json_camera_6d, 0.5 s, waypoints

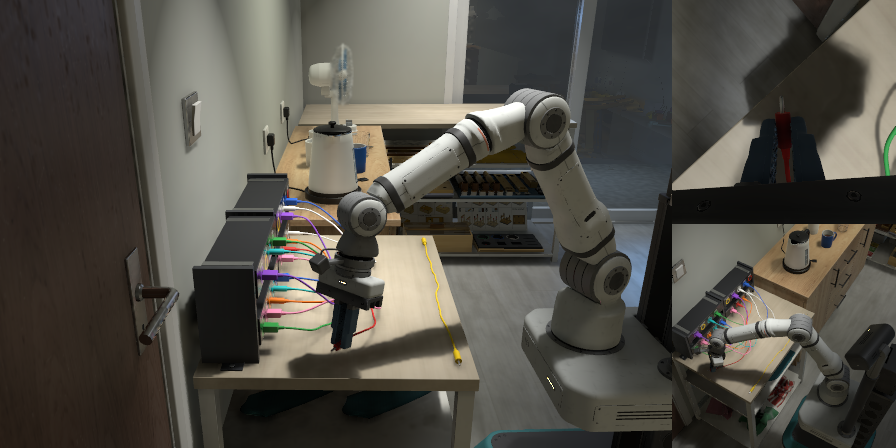R 10 202 1050, -15 97 17, -78 -22 59, 11. Base. Camera 624, -1 -93 -36
{"arm": {"position": [0.010, 0.202, 1.050], "rotation": [-0.611, 0.039, -0.790, -0.777, -0.220, 0.590], "gripper": 0.011}, "base": [0.000, 0.000, 0.000]}

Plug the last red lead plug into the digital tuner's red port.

{"arm": {"position": [0.003, 0.114, 1.062], "rotation": [-0.734, -0.002, -0.679, -0.654, -0.267, 0.708], "gripper": 0.000}, "base": [0.000, 0.000, 0.000]}
